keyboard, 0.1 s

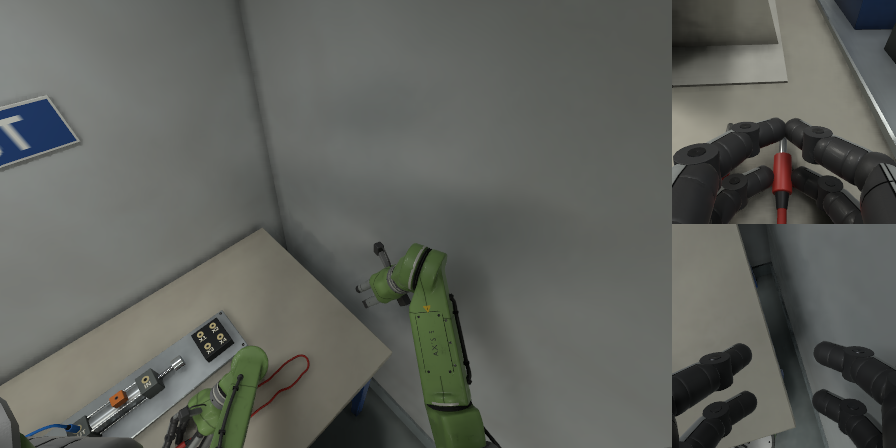R 101 657 384, -20 91 38, 88 0 47, 40, tips 18 -28 146, 18 28 147, -18 27 146, -18 -28 146. L -364 839 85, -68 50 -54, -62 0 78, 0, tips 18 7 147, 18 -6 147, -18 -14 146, -18 13 146. Base. Camera 867, 0 73 68, 100 0 0

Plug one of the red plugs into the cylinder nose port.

R> x1 L> thumb 0 -15 -10 index 0 18 -16 middle 0 20 -16 ring 0 -19 -16
